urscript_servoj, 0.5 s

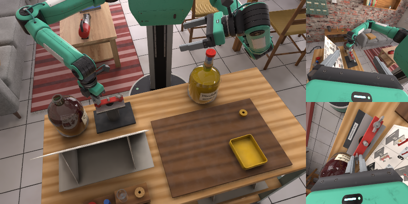R joints 88 56 -95 104 -94 84 -95, 577 -314 173, 1 -1 -100, 60 80 0, 14. L joints 70 25 -30 91 -65 87 -37, 587 62 516, -18 -92 -36, -98 20 -3, 110. Torso joints 697. Base. Camera 1185 -40 975, -59 -2 -81, 2 100 -4
servoj([1.5323, 0.9821, -1.6574, 1.8158, -1.6364, 1.4574, -1.6614]) # right
rq_move(224) # right
servoj([1.2131, 0.4432, -0.5176, 1.5833, -1.1286, 1.5106, -0.6450]) # left
rq_move(0) # left
set_torso([0.697])
set_base([0.000, 0.000, 0.0000])

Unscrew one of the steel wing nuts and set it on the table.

servoj([1.5178, 0.9784, -1.6376, 1.8097, -1.6356, 1.4743, -0.5477]) # right
rq_move(159) # right
servoj([1.2133, 0.4430, -0.5177, 1.5820, -1.1285, 1.5110, -0.6457]) # left
